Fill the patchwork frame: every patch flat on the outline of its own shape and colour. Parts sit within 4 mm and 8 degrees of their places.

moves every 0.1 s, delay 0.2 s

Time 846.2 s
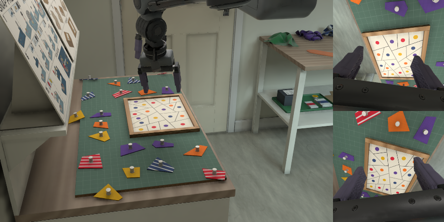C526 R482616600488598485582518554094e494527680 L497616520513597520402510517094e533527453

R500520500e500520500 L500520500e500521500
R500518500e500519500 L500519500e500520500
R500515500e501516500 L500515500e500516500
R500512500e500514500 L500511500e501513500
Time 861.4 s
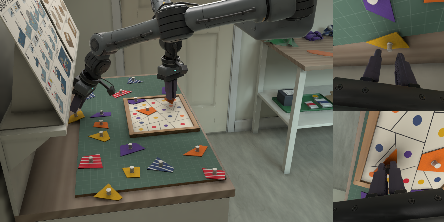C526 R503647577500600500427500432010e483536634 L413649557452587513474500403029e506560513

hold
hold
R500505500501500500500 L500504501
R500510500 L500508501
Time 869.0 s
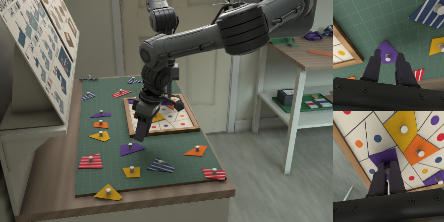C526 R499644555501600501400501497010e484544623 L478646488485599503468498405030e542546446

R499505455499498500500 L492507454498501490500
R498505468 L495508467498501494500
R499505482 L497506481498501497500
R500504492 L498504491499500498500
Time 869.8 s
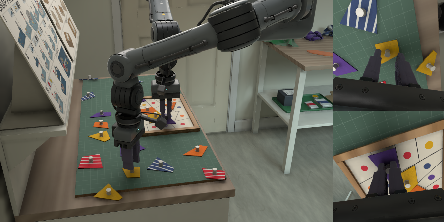C526 R499647536500600500400500494010e490547602 L475650468500600500467500406030e537546449

R501505501500499501500 L500505501
R501510502 L500509502
R501511501 L501509501
R500509500 L500507500
R499507499 L499505499
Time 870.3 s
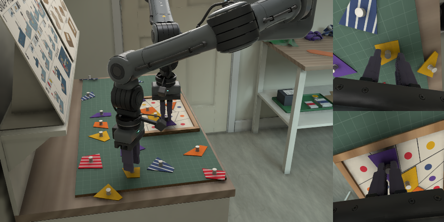C526 R499650536500600500400500493010e490549602 L475652469500600500466500406030e537548450

R498504499 L499504500
R499502499 L500503500
hold
R500501500
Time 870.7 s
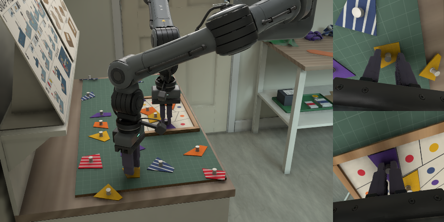C526 R499652536500600500400500493010e491551601 L475654469500600500467500406030e536549450

hold
hold
R500500500501500500511 L500500500500500500470
hold
R500500500500500500500
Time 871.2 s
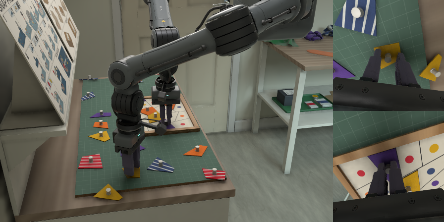C526 R499652536500600500400500493010e491551601 L475654468500600500467500406030e536549450

hold
hold
hold
R500498500 L500496500
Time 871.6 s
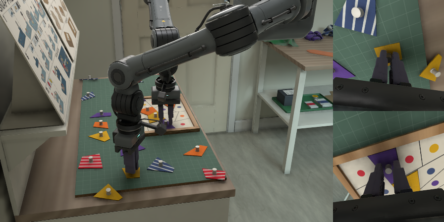C526 R499652536500600500400500493021e491551601 L475654468500600500467500406010e536549450

R500492500 L500488501
R499487500 L500482501
R498485501 L500478501500501500500
R490487504500501500500 L501480508500506500500
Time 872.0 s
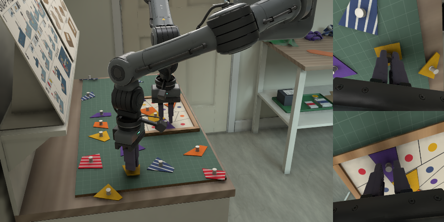C526 R499649536500600500400500493021e491549601 L475650469500600500467500406010e537547449

R478490509500503500500 L501485520500514500500e496488503
R464495516500506500508 L501492535500523500500e490491507
R450499522500509500500 L501497551500534500500e483495514
R442502526500512500500 L503502561500541500500e477495521
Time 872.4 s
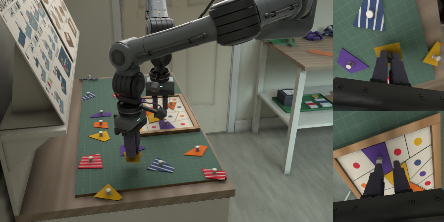C526 R489645539500600500400500498021e488545606 L476643477500600500448500415010e536542450

R438503527500514500500 L503503565500545500500
R438505527500515500500 L503504566500546500500
R438506527500514500500 L504505566500546499500
R443507525500512500500 L504505560500541499500e473498538
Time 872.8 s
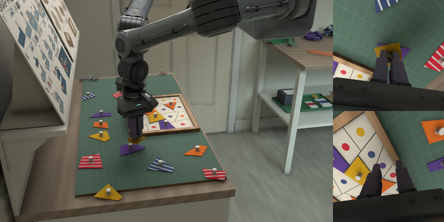C526 R459647552500600500402500522029e486546613 L477644509500600500403500475010e525541461

R451507521500509501500 L502505549501533500500e480498531
R464506514500506501500 L502504533501523500500e487499522
R481504507 L502503517500513500500
R492502502 L500502507500506500500
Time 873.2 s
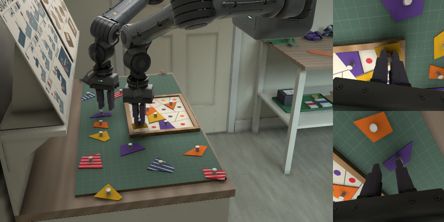C526 R440649560500600500406500533029e488551609 L477646527500600500402500517010e515540475

R497501500
hold
hold
R501500500500501500500
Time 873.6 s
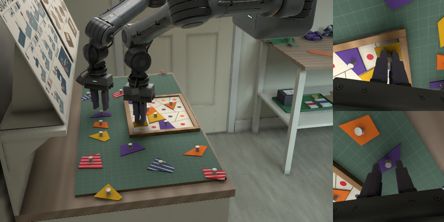C526 R438649560500600500406500533029e488552607 L477647529500600500403500523010e514540477

hold
hold
R500505499 L501505501
R499509499 L502510501
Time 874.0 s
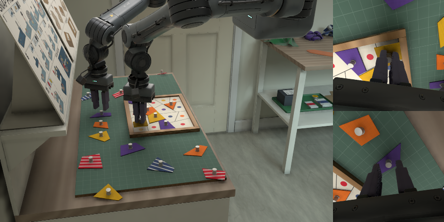C526 R438649560500600500406500534029e488552608 L477647529500600500403500523010e514540477

R500510500 L502511501
R500508500 L500509500500500501500
R500505500 L498507499
R500504500 L499505498
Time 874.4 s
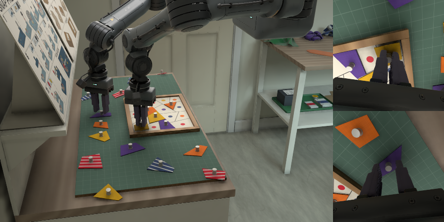C526 R438654560500600500406500534029e489555606 L478651529500600500403500523010e514543478

hold
R500501500500500500470 L500501499500500500511
hold
hold
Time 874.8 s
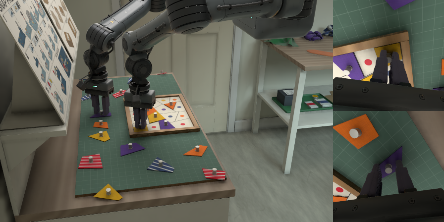C526 R438654560500600500406500534029e490555606 L477652529500600500403500522010e514544478

hold
hold
hold
hold
hold
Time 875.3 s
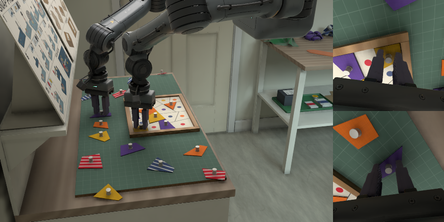C526 R438655560500600500406500534021e490555605 L477653529500600500403500522021e514544478

R501499500
R505493500 L500495500
R508486501 L500490500
R508480502500499500500 L500486500
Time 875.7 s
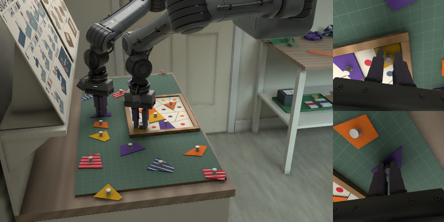C526 R439654560500600500406500534010e489554607 L478652529500600500403500522021e514544477

R508479501 L502486498500501500500
R510483498500497500500 L510488493500504500500
R513489495500493499500 L519492486500507500508
R520495492500487499500 L532497477500512499500e516490475
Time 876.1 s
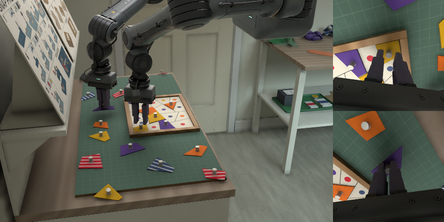C526 R442646561499600500406500533010e486547614 L478647528499600500403499524021e516540474

R528500490500482500500 L542500470500516499500
R536502487500478500500 L550503465500520500500
R540503485500476500500 L555505462500523500500e539504456
R539504486500477499500 L554506462500522500500e544510457
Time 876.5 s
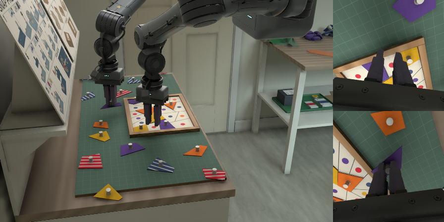C526 R452644557500600500401500511010e485544616 L494645518500600500410500543025e526537460

R535505488500479499500 L550506465500520500500e549513459
R527504490500483500500 L541506471500516500500e544514468
R520504493500487500500 L531507478499512499500
R511503497500493500500e501500498 L518505487499507499500e521508488
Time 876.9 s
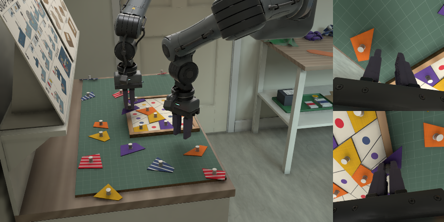C526 R470646551500600500403500474010e485542615 L519648501499600501430499571029e547542443

R504502499500497500500e501499497 L508503494500503500500e513508493
hold
hold
hold
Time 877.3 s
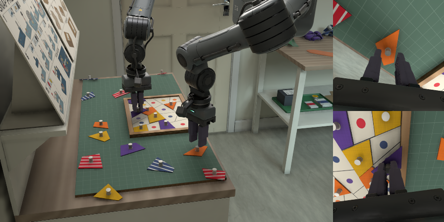C526 R473647550500600500406500467010e486542614 L524650497500600500435500576029e553545439

hold
hold
hold
R501506501 L499505499
